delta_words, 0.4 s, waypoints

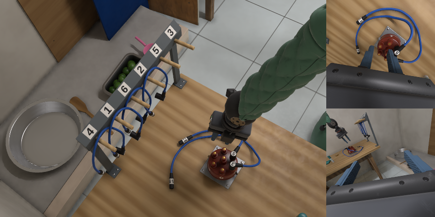R 463 1012 1082, -87 7 -48, -47 10 88, 110. L 71 1038 398, -21 98 -1, 95 21 -24, 33. Camera 1198, -9 89 44, 99 10 0

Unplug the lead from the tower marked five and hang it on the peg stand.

R near 1 tipaway 0 L right 50 down 7 near 7 tipnear 18 cw 17 tipright 2 close 3
